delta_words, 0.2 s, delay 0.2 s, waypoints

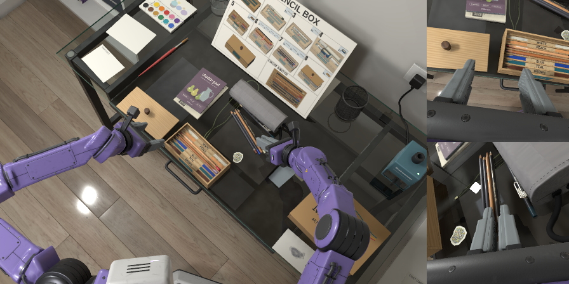R 163 1285 528, -54 62 57, 83 30 46, 10. L -172 1179 503, 46 76 45, 70 0 -71, 63. Base. Camera 2058, 1 93 38, 100 -1 0

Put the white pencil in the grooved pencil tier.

R right 9 down 2 away 6 tipaway 1 tipright 1 open 1 L right 1 tipaway 0 B500500500
